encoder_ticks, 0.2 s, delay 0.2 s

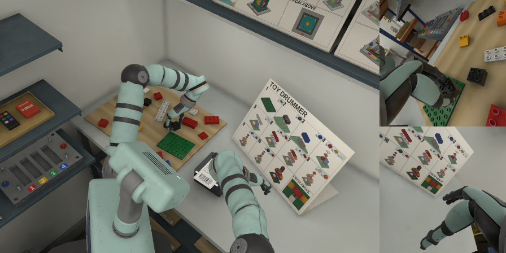R joints 144 32 -95 101 -114 89 -107, 461 85 186, 0 0 -100, 100 0 0, 81, tips 13 -10 103, 18 89 104, 3 90 105. L joints -7 135 -18 93 -74 112 -34, 311 529 67, 1 0 -100, 95 31 1, 26, tips 14 -19 104, 19 -57 105, 4 -58 105. Torso joints 160. Base. Camera 134 -476 1140, 16 67 -73, 98 -22 1
3691,2414,969,3195,755,3059,828,81,13,-10,103,18,89,104,3,90,105,1963,3579,1848,3101,1206,3324,1661,26,14,-19,104,19,-57,105,4,-58,105,160,0,0,2048

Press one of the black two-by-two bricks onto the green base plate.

3691,2414,969,3195,755,3059,829,81,13,-10,103,18,89,104,3,90,105,2095,3570,1773,3224,1343,3244,1937,11,16,-42,97,17,-43,101,4,-51,103,160,0,0,2048
